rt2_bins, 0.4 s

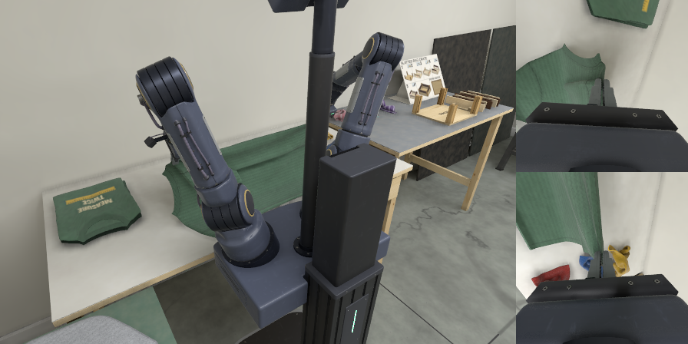R 453 -418 1065, 50 1 -87, 86 1 50, 3. L 447 214 1067, 50 1 -86, 86 1 50, 3. Base. Camera -560 478 1589, 74 -44 -50, -52 -85 -3

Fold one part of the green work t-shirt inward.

0 158 128 98 128 138 128 255 159 128 97 126 138 128 255 128 128 128
